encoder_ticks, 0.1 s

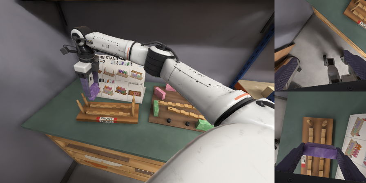R joints 92 13 -79 49 -95 92 -10, 634 -112 185, 9 10 -99, 72 -70 0, 83. L joints 144 27 -127 72 -44 99 -146, 480 216 404, 0 0 -100, 0 -100 0, 128. Torso joints 384. Base. Head -36 40. Camera 139 -50 533, 62 -45 -64, -59 -81 0
3093,2197,1151,2603,970,3096,1931,83,3685,2352,607,2870,1543,3177,382,128,384,0,0,2048,1639,2502

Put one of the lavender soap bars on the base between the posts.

3063,2123,1138,2502,957,3050,1860,73,3685,2352,607,2870,1543,3178,382,128,384,0,0,2048,1640,2502
